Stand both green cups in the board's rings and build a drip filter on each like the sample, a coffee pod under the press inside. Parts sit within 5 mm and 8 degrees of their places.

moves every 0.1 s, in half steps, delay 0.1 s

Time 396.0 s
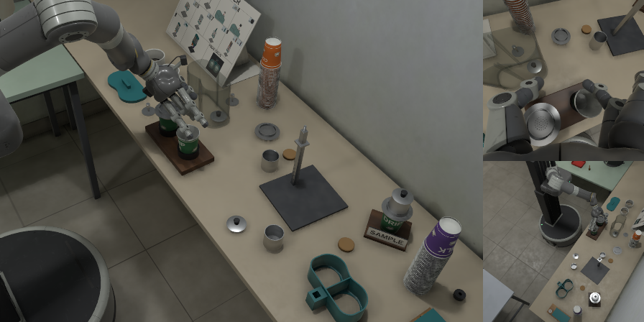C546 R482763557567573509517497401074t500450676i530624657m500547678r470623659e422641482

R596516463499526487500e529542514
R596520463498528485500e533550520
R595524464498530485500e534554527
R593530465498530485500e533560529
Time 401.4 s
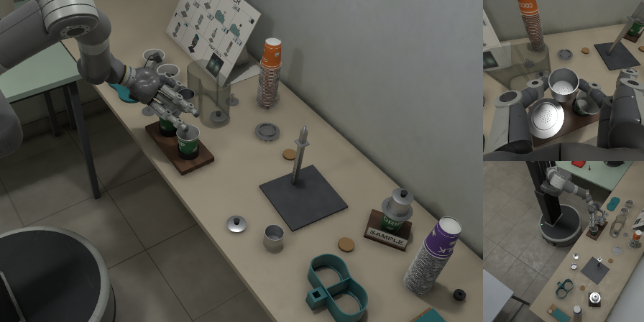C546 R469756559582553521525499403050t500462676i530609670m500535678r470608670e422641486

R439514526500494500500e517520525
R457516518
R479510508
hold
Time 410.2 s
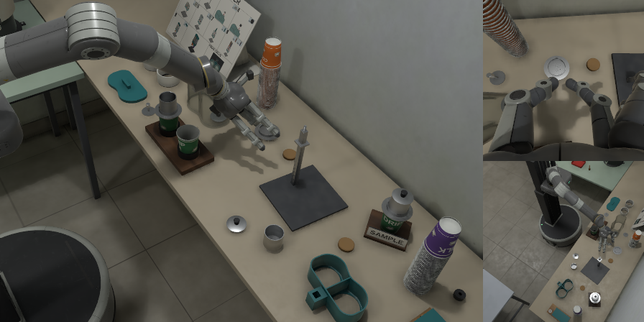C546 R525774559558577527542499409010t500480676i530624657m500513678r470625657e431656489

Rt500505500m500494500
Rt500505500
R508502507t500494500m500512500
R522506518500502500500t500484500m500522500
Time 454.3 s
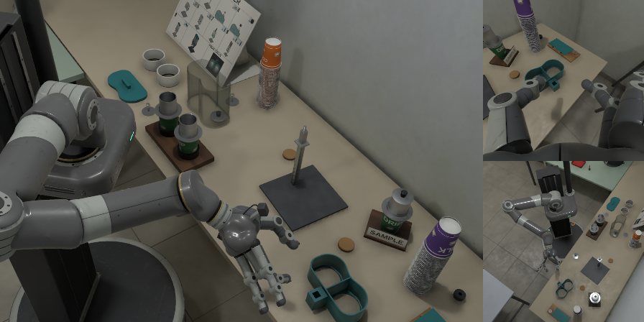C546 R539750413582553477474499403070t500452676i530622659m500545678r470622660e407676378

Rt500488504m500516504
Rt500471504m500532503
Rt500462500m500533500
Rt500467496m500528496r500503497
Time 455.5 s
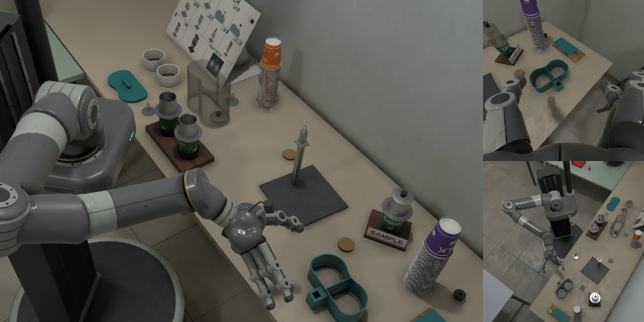C546 R543750417581556483480500402138t500418677i530621660m500579679r470621660e410673378

R540512537508468518500t500507499m500489499
R538516534507466519500t500506500m500489500
R538518534504464519500t500506500m500488500
R538520534501464518500t500507500m500487500
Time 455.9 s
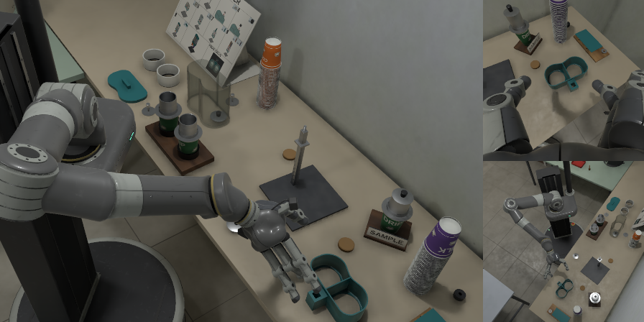C546 R551753425574567505503504400116t500426676i530621660m500565678r470621660e422656384

R535520528499468514500t500508500m500488500
R529518522497474511500t500509499m500488500
R523516519495478512500t500509500m500488495
R524516518495478512500t500509500m500488490
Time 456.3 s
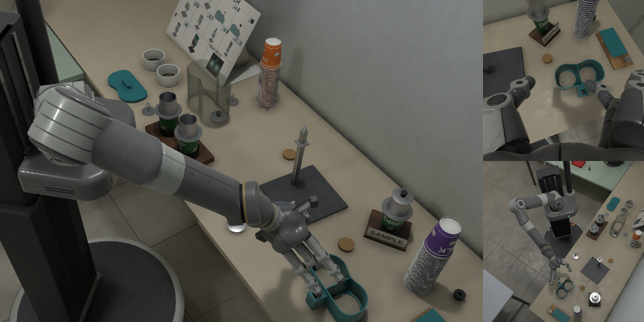C546 R558758431564574520525505403092t500435676i530621660m500550678r470621660e442640399

R528518521493478511500t500510500m500493493
R526520522491478512500t500510500m500495493e574482573
R528524525489476513500t500510500m500497494e573496566
R533530529486472515500t500511494e578506568
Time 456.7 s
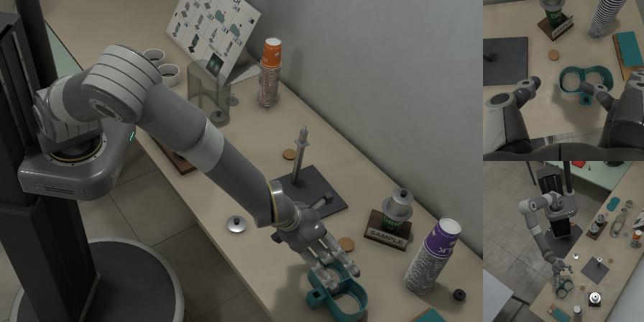C546 R564762436554580527541503409070t500445676i530621660m500538668r470621660e459633416

R538534534485470518500t500512489m500499497e581514573
R537536532483470519500t500511489m500499499
R537536532480472518500t500504501i500502498m500496499r500502498
R540536533478474517500t500498502i500504496m500501500r500504497
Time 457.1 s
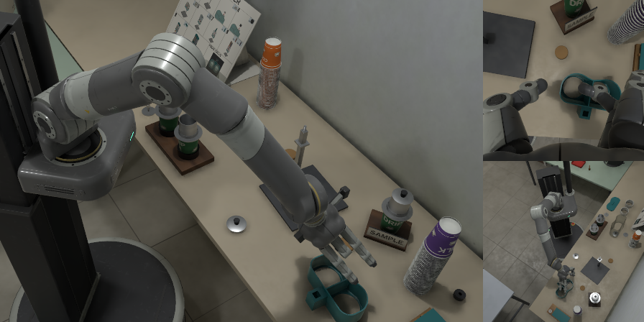C546 R571770443537589528561500421053t500460666i530621660m500536664r470621660e477636431

R539538535478474517500t500501495i500504496m500501500
R539540535478474517500t500501497i500504496m500499499r500503497
R540544533477476520500t500498499i500505496m500501500r500502498
R541546534477476520500t500500496
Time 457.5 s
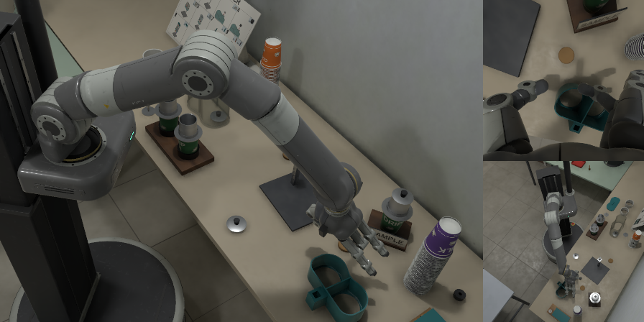C546 R579779450519596519576497435052t500460665i530620661m500536663r470624658e491645448

R542548536476478518500i500503497
R540548533478480517500i500504496
R535544528482484513500
R529538522486490508500
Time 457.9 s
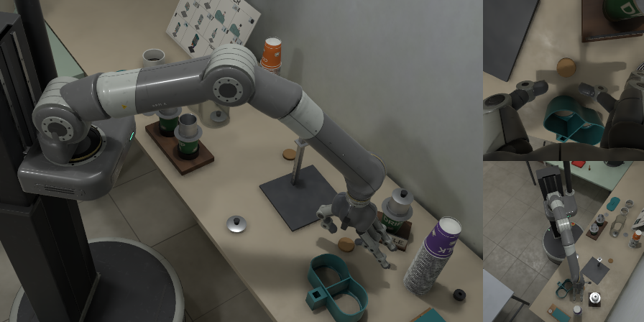C546 R588789457503600505586500448053t500461661i530621661m500537663r470625657e504662464

R517524513493494504500
hold
R502500499
hold
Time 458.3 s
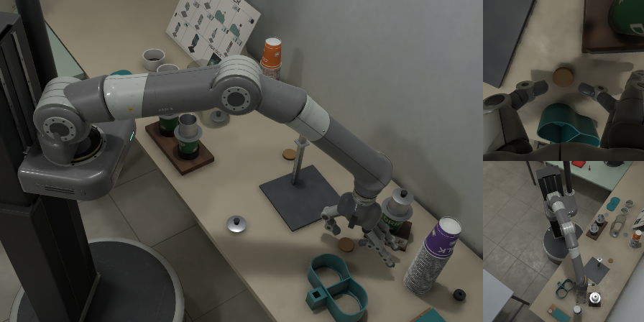C546 R591793459500600500588500452053t500461661i530621660m500537663r470625657e507672469

Ri500505496
R500514500
R500534500i500503497
R500542500
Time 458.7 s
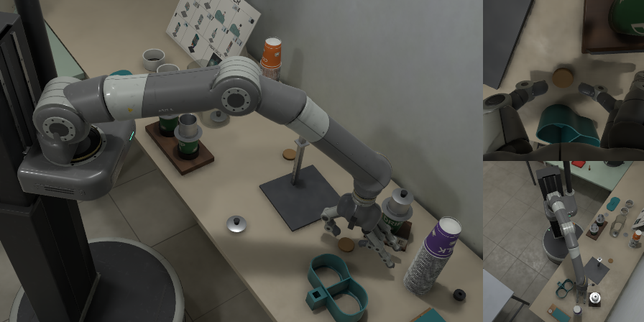C546 R591795459500600500587500452053t500461660i530625657m500537663r470625657e508673469

R500534500
R500518500
hold
hold
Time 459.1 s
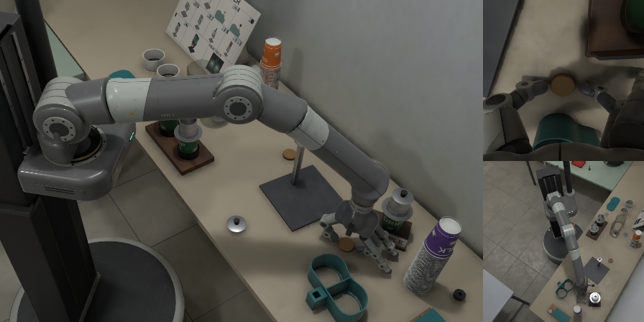C546 R591801459500600500587500451053t500461661i530625656m500537663r470625657e509678468

Rt500501499i500499501m500498497
Rt500506497m500495497
hold
Rm500496499
Rm500494499
hold
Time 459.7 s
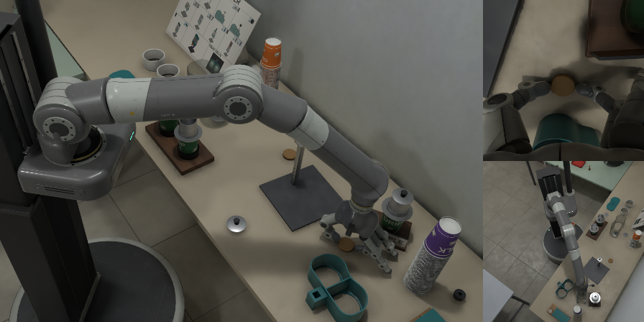C546 R591801459500600500587500451043t500466658i530624657m500532660r470625657e509678468

Rt500497502m500495500
Rt500503500m500499500
Rt500505499i500496503m500497499r500496504
R493486500i500493506m500498499r500493506
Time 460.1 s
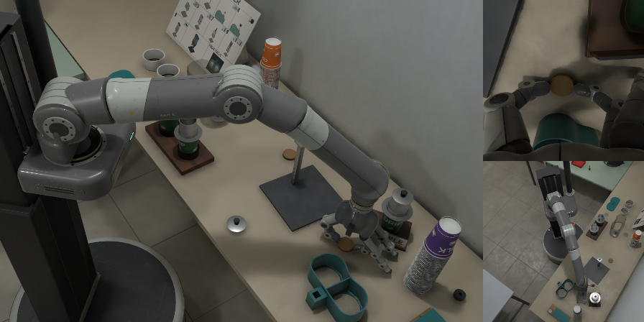C546 R591801459500600500587500451039t500465658i530624657m500528660r470625657e509678468

R483464503t500505499i500492506m500497499r500493506
R464442509i500492506r500493505
R443430517i500492506r500493505
R427428521498498501500i500492505m500496498r500493505
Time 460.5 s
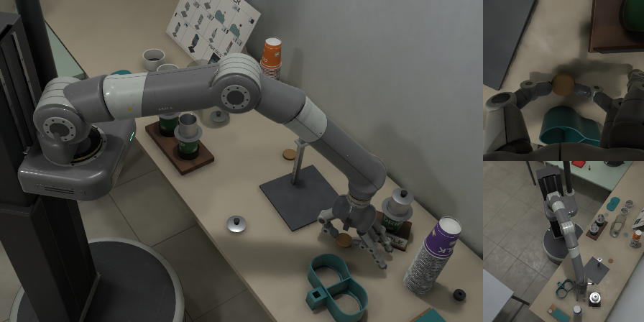C546 R587794460501600500588500452037t500468658i530616664m500529660r470617663e506668469

R417434527499496503500i500492505r500493505
R411444530499496503500
R409450534501496502500
R406456538501496502500
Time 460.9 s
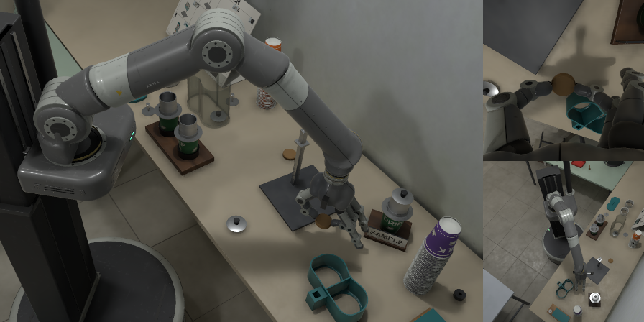C546 R572782465501600500588499453037t500468658i530607669m500529660r470610669e495645473

R407460542499496503500
R408462544499496503500
R407466547500494504500
R406468550500494504500
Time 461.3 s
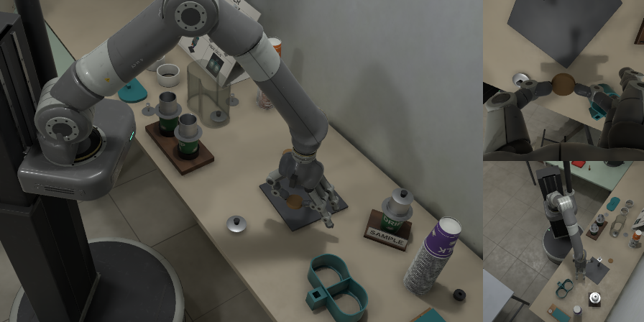C546 R549771475502600500590498456037t500468658i530606670m500529660r470608670e482628477

R408470553499494503500
R409472555501494502500
R410474557501494502500
R413478557499496503500
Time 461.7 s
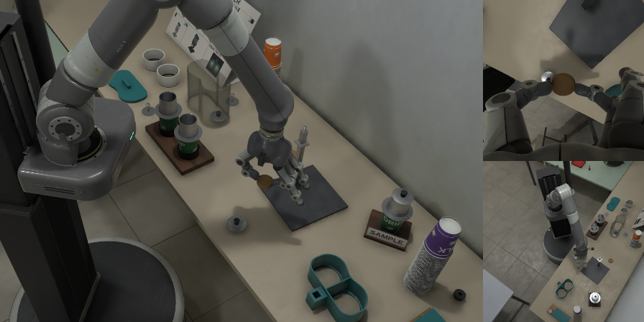C546 R529764486501600500592499461037t500468658i530606670m500529660r470608670e468617481

R413478562499496503500
R416480567501494502500
R419480568501492502500
R418482570499494503500
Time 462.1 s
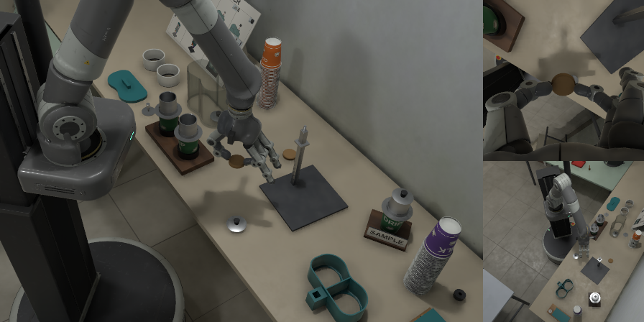C546 R510759500501600500593499464037t500468658i530606670m500529660r470608670e453610485

R420484574499494503500
R421486576501494502500
R425486578501494502500
R429488580501492502500
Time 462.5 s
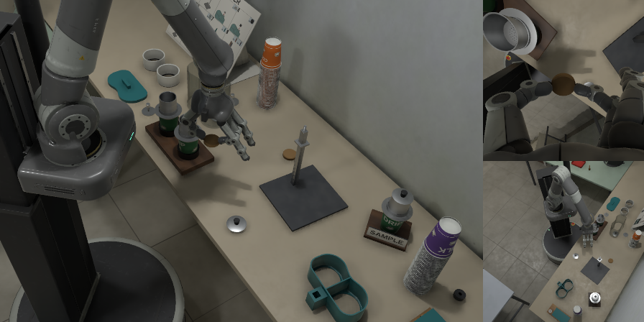C546 R492756515501600499595499469037t500468658i530606670m500529660r470608670e442606488

R432490583501492502500
R435492588501494502500
R439494591501494502500
R442498591501494502500
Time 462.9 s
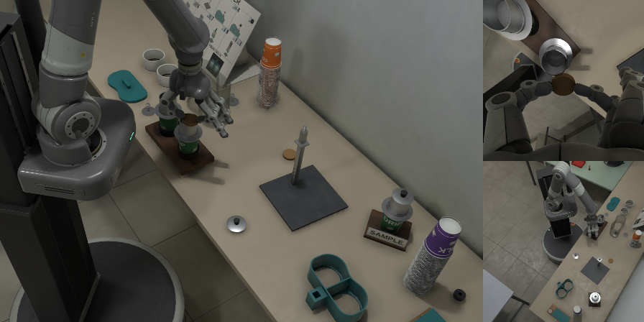C546 R477753534501600499596499474037t500468658i530606670m500529660r470608670e435605492

R446500594501494502500
R453504590501494502500
R458510584500494500500
R467516567502496499500
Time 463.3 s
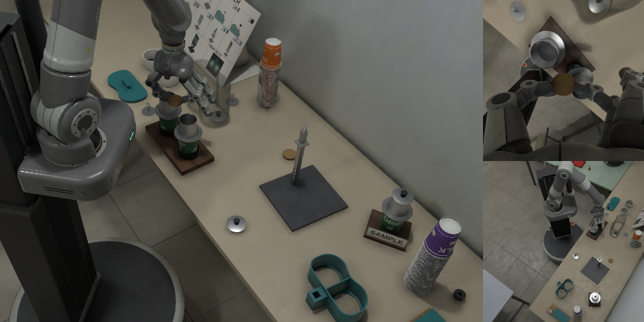C546 R465753554500600499598500478037t500468658i530606670m500529660r470608670e435607501

R474520547503496501500
R486514524
hold
R500500500
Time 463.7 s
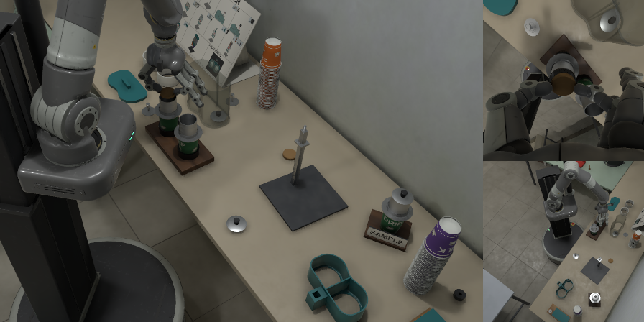C546 R459757565500600499598500481037t500468658i530606670m500529660r470608670e436610509

hold
hold
R500504500
R500508500
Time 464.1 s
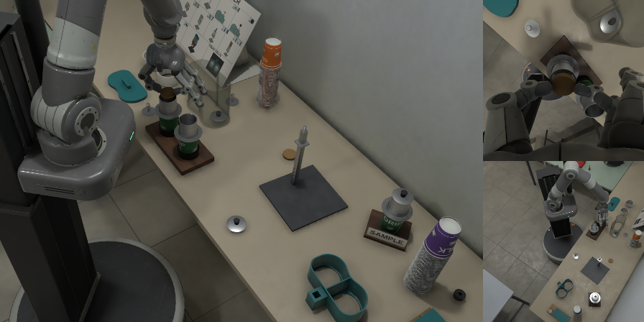C546 R459757565500600500598500481037t500468658i530606670m500529660r470608670e436610509

R500512500
R500514500
R499512498
R499508498
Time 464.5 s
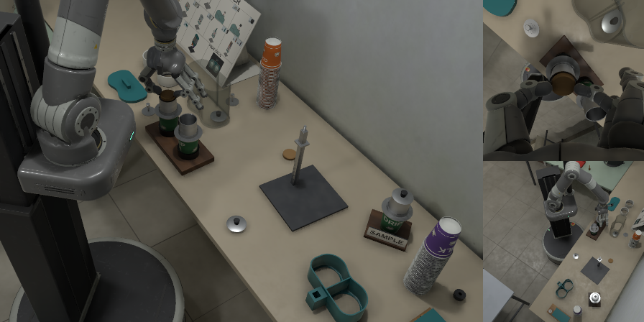C546 R459760565500600500598500481037t500468658i530606670m500529660r470608670e437611510

hold
hold
R500500500t500503498m500497499r500499500
Rt500501499m500499500
Rt500499500m500501500r500501500
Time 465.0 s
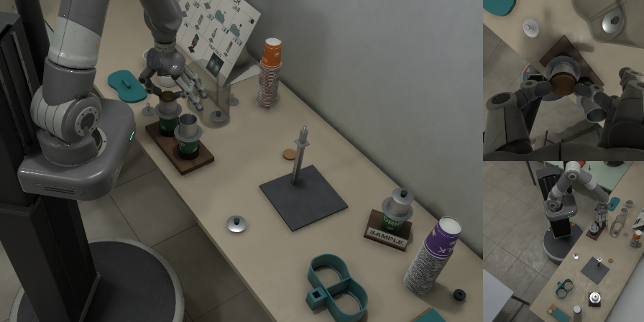C546 R459761565500600500598500481037t500468658i530606670m500529660r470607670e437612511

Rt500498501m500502500
Rt500496501m500503500
Rt500496500i500508495m500504500r500506495
Ri500513491r500507494
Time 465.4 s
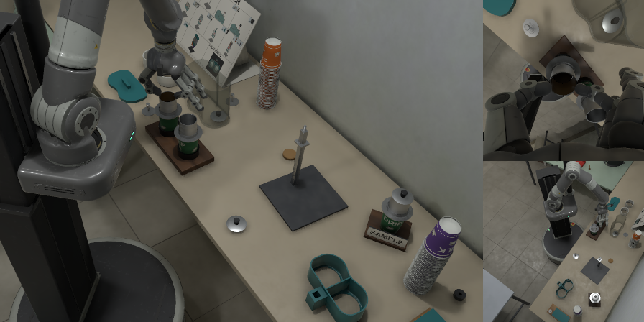C546 R459761565500600500598500481040t500467658i530606670m500531660r470609670e437612511

Ri500514490r500509493
Ri500511492r500511491
R512488493i500507495r500509493
R529472486
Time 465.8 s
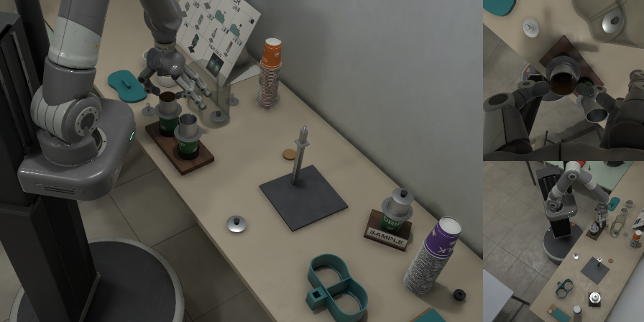C546 R459761565500600500598500481046t500464658i530621660m500533660r470618662e437612511

R556470477i500501499
R581480472500498500500r500501499
R596494470500496500500i500502498
R599506471500494500500
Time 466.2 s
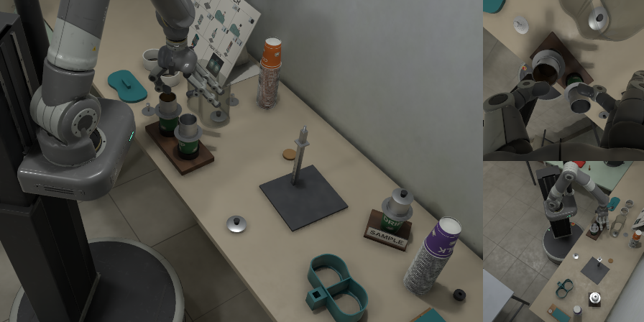C546 R470755561500600500598500481046t500464658i530623659m500533660r470624657e440610506

R598518473500494500500
R599526475499494498500i500503497
R597532476499494498500
R594534478500494500500
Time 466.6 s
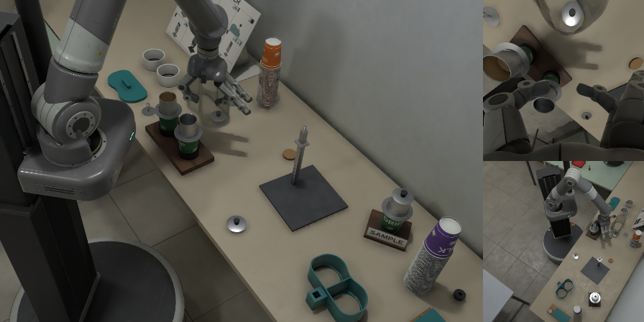C546 R492759555500600500599500486046t500464658i530622659m500533660r470625657e451614506

R595538480500494500500
R594540483501494497500
R592544484501492497500
R589544483501492497500
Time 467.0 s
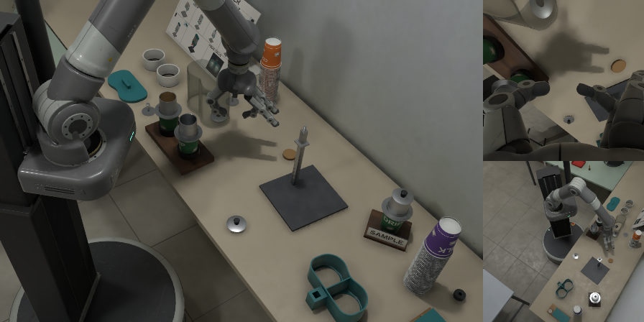C546 R513767551499600499600501491046t500464658i530622659m500533660r470625657e465623507

R590546485502494499500
R590548487502494499500
R590552487501492497500
R589552490501492497500
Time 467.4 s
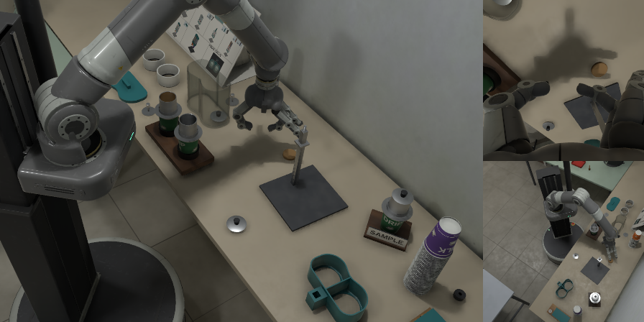C546 R533778547499600500600501497046t500464658i530622659m500533660r470625657e480636508

R581550492501494497500
R573548495501494497500
R557540499
R543532503501498497500
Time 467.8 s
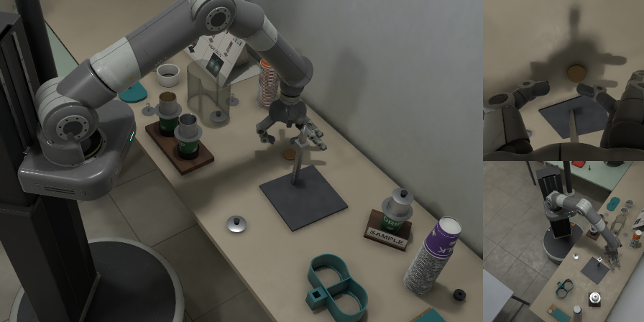C546 R551789546499600500600501502046t500464658i530622659m500533660r470625657e491651508

R523518503501498497500
R507506500
hold
hold
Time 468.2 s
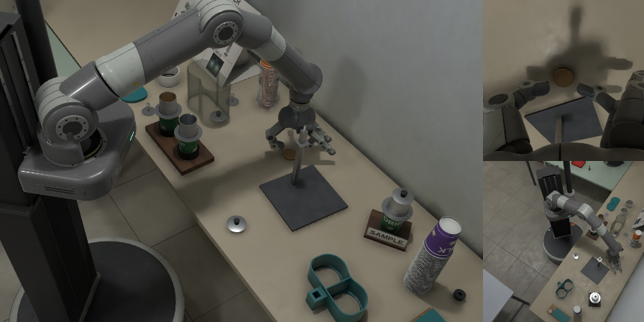C546 R557794546500600500600500504046t500464658i530622659m500533660r470625657e495658508

R501518502t500498501m500502501
R501536502t500497503m500503503
R500540500m500503503
R500528500
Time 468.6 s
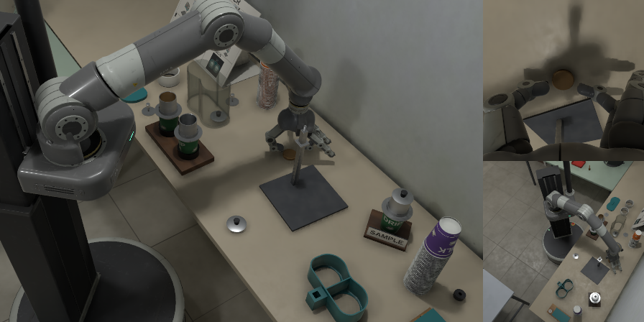C546 R557797546500600500600500504049t500463659i530622659m500535662r470625657e496661509

R498514501
hold
hold
hold
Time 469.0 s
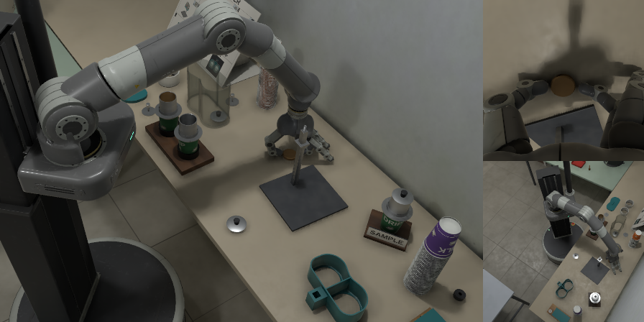C546 R557801546500600500600500504052t500461661i530622659m500537663r470625657e497663509

Rt500506497i500503497m500495497
hold
hold
Rt500502498i500503497m500497499
Rm500494499
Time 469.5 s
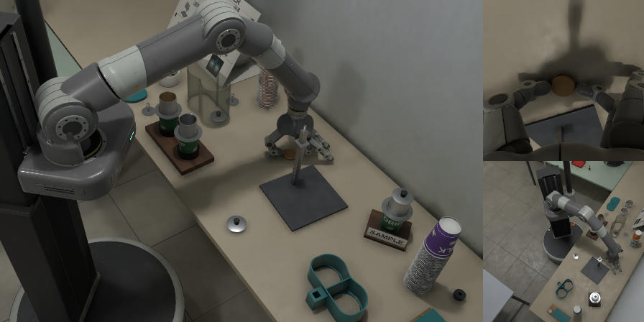C546 R557801546500600500600500504043t500467658i530622660m500532661r470625657e497663509

hold
Rt500496502m500495500
Rt500502500m500499499
Rt500505499i500501499m500498499r500495504
Ri500498502r500493506
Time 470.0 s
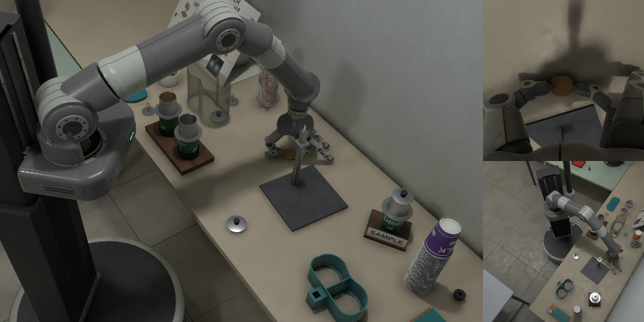C546 R557801546500600500600500504039t500465658i530621660m500527660r470625657e497663509

R495490499i500496503m500497499r500493506
R486472499i500496503r500492506
R469450499500504500500r500492506
R451432499501508502500i500495504r500492505
